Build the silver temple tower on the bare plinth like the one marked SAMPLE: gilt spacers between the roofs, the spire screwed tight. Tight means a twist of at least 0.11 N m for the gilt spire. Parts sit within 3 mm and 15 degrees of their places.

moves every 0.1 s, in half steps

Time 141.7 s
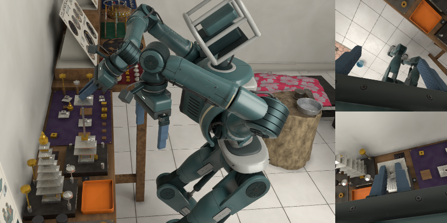C533 R438667514430571490486500599017e484625595 L497651448498600497449502586110e565625436

R496502483
R499500496500500500500
hold
hold
hold
R500510500
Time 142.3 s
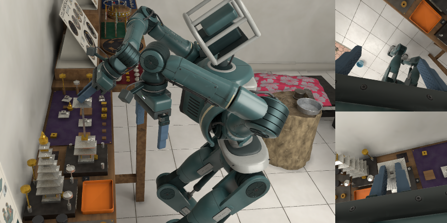C533 R437667512430571490486500599017e484626592 L497651448498600497449502586110e565625436

R500520500
R498526500
R498530500
R500542500
R500560500
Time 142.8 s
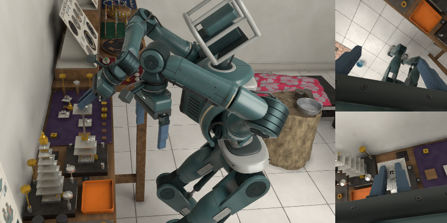C533 R437675512430571490486500599017e482628592 L497651448498600497449502586110e565625436

R498586500
R498602500
R498596500
R498578500
R498550500e493516489
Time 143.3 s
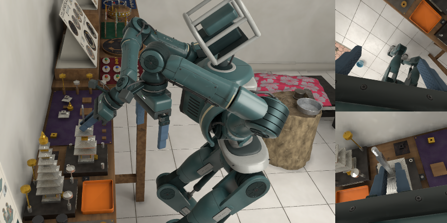C533 R438698512430571490486500599017e477637590 L497651448498600497449502586110e565625436

R498528500
R498512500
hold
hold
R498498500500500500514
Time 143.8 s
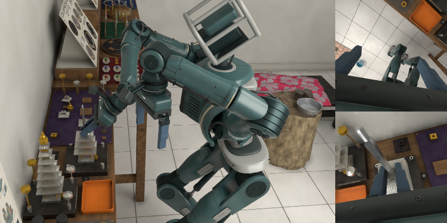C533 R438702512430571490486500599017e477638589 L497651448498600497449502586110e565625436

R498496500
R508492501
R522490503
R539484508
R548480517
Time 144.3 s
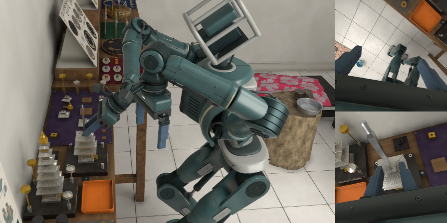C533 R442699513430571490486500599031e478636590 L497651448498600497449502586110e565625436

R541492538
R526508560
R507522580500500500500e495490564
R497532591e494494574
R492536598
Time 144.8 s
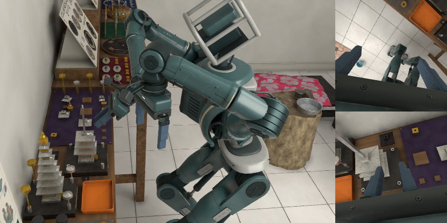C533 R447702530430571490486500599031e477632604 L497651448498600497449502586110e565625436

R492536598
R492536598
R492536598e504512583
R492538598e508514584
R492536598502502502500e512520587
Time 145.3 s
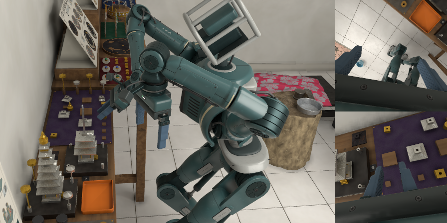C533 R445711556430571490486500599031e477635627 L497651448498600497449502586110e565625436

R492536598e518526589
R493538596e521542598
R494538588e520564602
R496540574e521574592
R495534548e516558561
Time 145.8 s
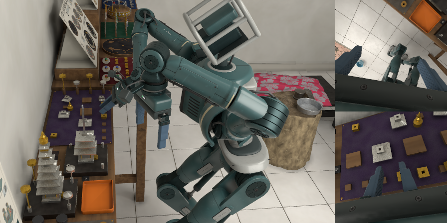C533 R444721579430571490486500599031e483649652 L497651449498600497449502586110e565625436

R497526524e506538527
R499514508e501518510
hold
hold
hold
R500510500
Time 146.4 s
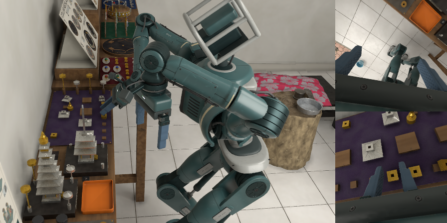C533 R444725582430571490486500599031e483654656 L497651448498600497449502586110e565625436

R502522500e493524503
R504528501500498500500e495534507
R502526500e495532503
R500518500e496518499
Re498510498
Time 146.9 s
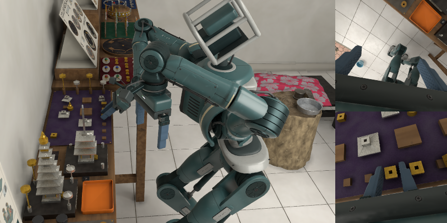C533 R444731582430570490486500599031e482660657 L497651448498600497449502586110e565625436

hold
hold
hold
R500500500500500500469
hold
hold
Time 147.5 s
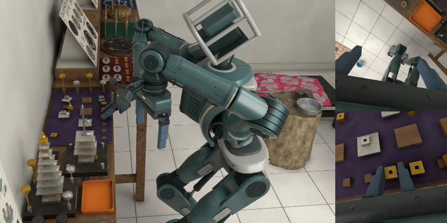C533 R444731582430570490486500599022e482661657 L497651448498600497449502586110e565625436

hold
hold
hold
R500494500
R502482500
R502456500
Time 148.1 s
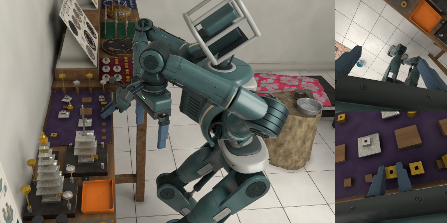C533 R444729582430571490486500599021e483660657 L497651448498600497449502586110e565625436

R500428498e519458509
R501406494e523444505
R500392488500500498500e526442504
R501388482e523442497
R499390476e518442486
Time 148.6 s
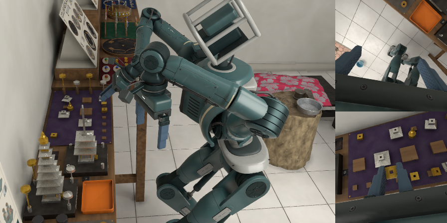C533 R444705580430571490486500599021e489647658 L497651448498600497449502586110e565625436

R499394465e510442473
R499398451e500444458
R497410433e490444440
R496426417e483446421
R495444404
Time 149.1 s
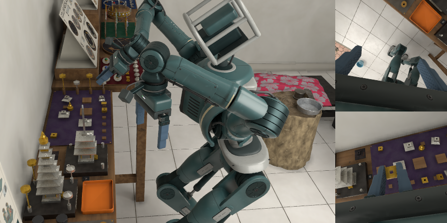C533 R443680565430571490486500599021e488632645 L497651448498600497449502586110e565625437

R494458396
R495466392
R493470390
R492474388498500500500e491482392
R488480387e497490391
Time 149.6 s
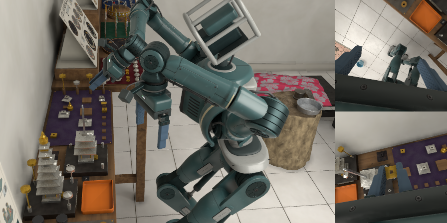C533 R442671537430571491486500599021e483625617 L497651448498600497449502586110e565625436

R485490393
R482500400
R483504421
R487506448
R492504473
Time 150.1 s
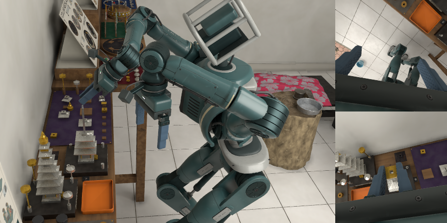C533 R438670513430571490486500599021e483627594 L497651448498600497449502586110e565625437

hold
hold
hold
R498500500
hold
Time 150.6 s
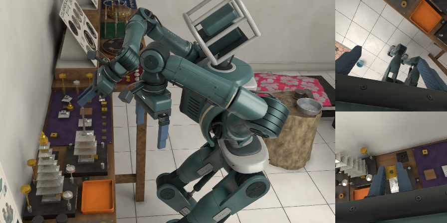C533 R437670512430571490486500599021e483628593 L497651448498600497449502586110e565625436

hold
R500508500
R500516500
R500524500
R500528500
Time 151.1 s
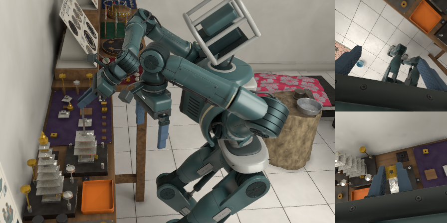C533 R437673512430571490486500599021e482629592 L497651448498600497449502586110e565625436

R500536500
R500548500
R498570500
R498588500
R498586500e486528486
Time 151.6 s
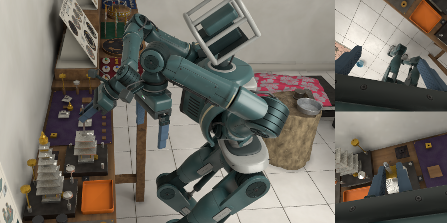C533 R438686512430571490486500599021e479634591 L497650448498600497449502586110e565625437

R498572500
R498548500
R498528500
R498512500
hold
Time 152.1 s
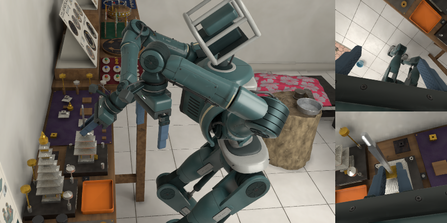C533 R438700512430571490486500599021e477638589 L497651448498600497449502586110e565625436

hold
R498500500500500500514
R500496500
R508492501
R524486503
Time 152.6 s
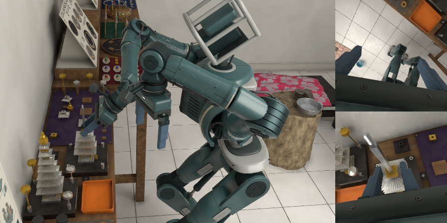C533 R438700512430571490486500599035e477638590 L497651448498600497449502586110e565625436

R539484508
R548482517
R539496540
R519514563500500500493
R498530585e490494567
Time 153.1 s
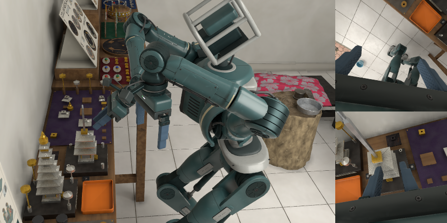C533 R447699523430570490486500599029e478634597 L497651448498600497449502586110e565625436

R487538593e491500578
R480542596e491508581
R472542597
R463542594
R457542591
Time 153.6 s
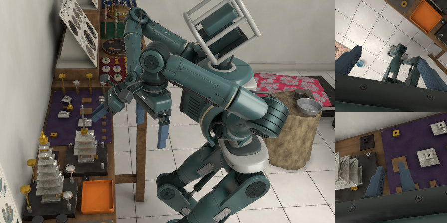C533 R440710548430571490486501599028e475637619 L497651448498600497449502586110e565625436

R451540588e503526577
R447540587e510522574
R449540578
R457540565
R472534542
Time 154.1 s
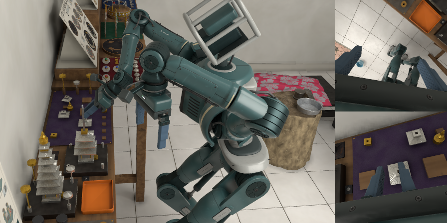C533 R428721568430571490486501599028e477644638 L497651448498600497449502586110e565625436

R487526522502502500500e496526518
R495514507
hold
R500500500
hold
R500502500
R500510500500498500500
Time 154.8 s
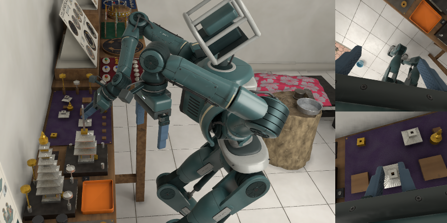C533 R427723569430571491487500599028e476648640 L497651448498600497449502586110e565625436

R500518500
R500522502
R498522500
R500516500
R500506500
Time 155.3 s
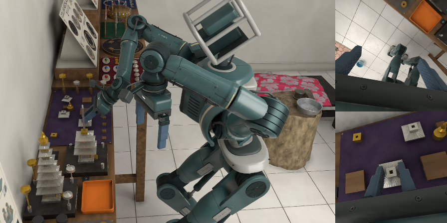C533 R427728569430571490486500599028e475651640 L497651448498600497449502586110e565625436

R500502500
R500502500500500500472
R500500500
hold
hold
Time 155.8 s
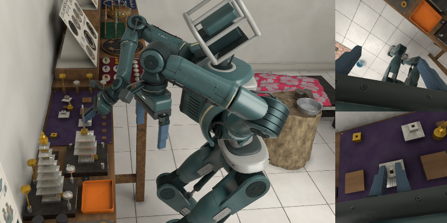C533 R427728570430571490486500599017e475651640 L497651448498600497449502586110e565625436

R500498500
R500488500
R500470500
R500440498e519462509
R503414494e527444508
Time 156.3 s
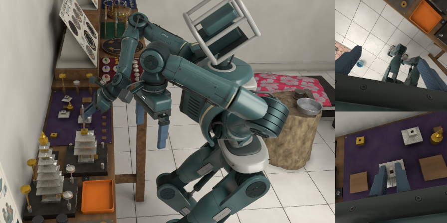C533 R427722570430571490486500599017e477647641 L497651448498600497449502586110e565625436

R508396489e531440506
R510388483e532442502
R514388474e529444492
R517390466e525446483
R522396457e522448473
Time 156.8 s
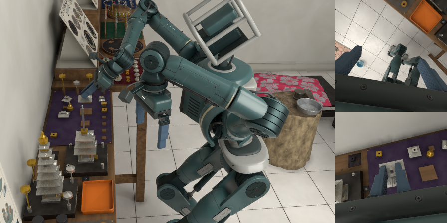C533 R430693564430571490486500599017e484632640 L497650448498600497449502586110e565625437

R525402449e519452462
R527410437e515456450
R526418427e511460437
R522434412e505466420
R517454397498500500500e499476407
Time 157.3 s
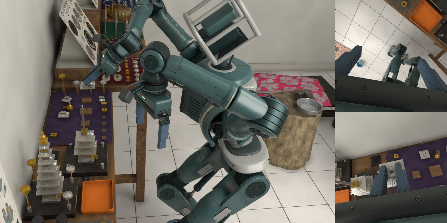C533 R436672549430571491486499599017e488621625 L497651448498600497449502586110e565625437

R510472388e497486395
R506486388
R505498394
R502504403
R500506429
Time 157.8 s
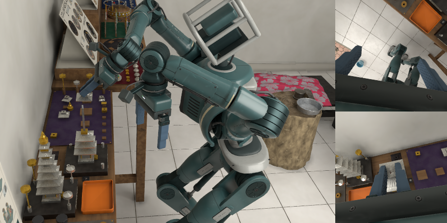C533 R438667518430571491486500599017e487621597 L497651448498600497449502586110e565625436

R498504457
R499502482
hold
hold
hold
hold
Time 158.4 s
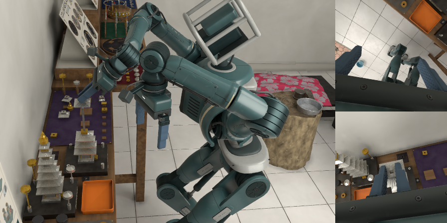C533 R438667512430571490486500599017e487622592 L497651448498600497449502586110e565625436

R500508500
R500516500
R500522500
R500526502
R500534500
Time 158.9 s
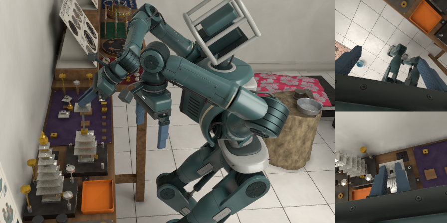C533 R438672512430571490486500599017e486623592 L497651448498600497449502586110e565625436

R500546500
R500566500
R500582500
R500578498e488520484
R500562500
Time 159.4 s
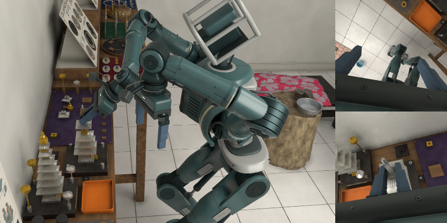C533 R438691512430571490486500599017e483628590 L497651448498600497449502586110e565625436

R500540500
R498522500
R500508500
R500502500
R500500500500502500500
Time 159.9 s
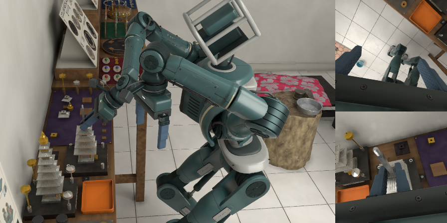C533 R438695512430571490486500599017e482630588 L497651448498600497449502586110e565625436

hold
hold
R500498500500500500515
R502496500
R510492501
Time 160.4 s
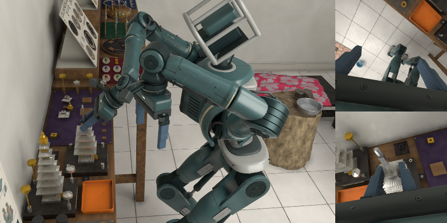C533 R438694512430571491487500599032e482630588 L497651448498600497449502586110e565625436

R522488503
R539484508
R548484517
R541494538
R524510562
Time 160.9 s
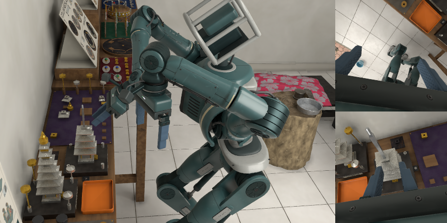C533 R448692518430571490487500599032e484625592 L497651448498600497449502586110e565625436

R506526584500500500500e497488566
R497536594e493494576
R492538598e493500580
R492540600e493506580
R492540598e494510582
